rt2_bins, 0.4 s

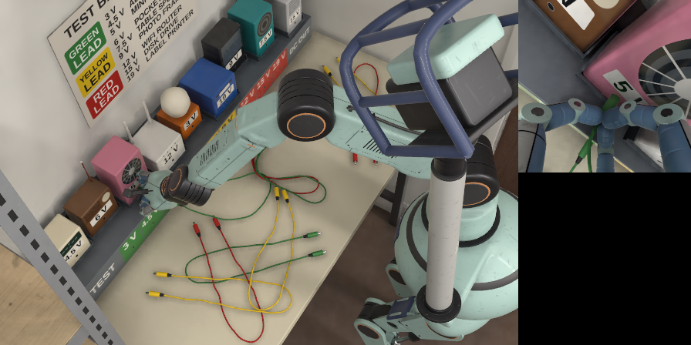R 621 298 109, 68 -1 -73, 21 -95 21, 2, tips 0 -10 132, 5 3 129, -9 6 133. Base. Camera -163 806 1541, 34 -41 -84, -83 -55 -7

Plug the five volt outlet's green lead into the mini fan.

0 121 128 128 128 128 128 255 128 128 128 128 128 128 128 128 128 128 128 128
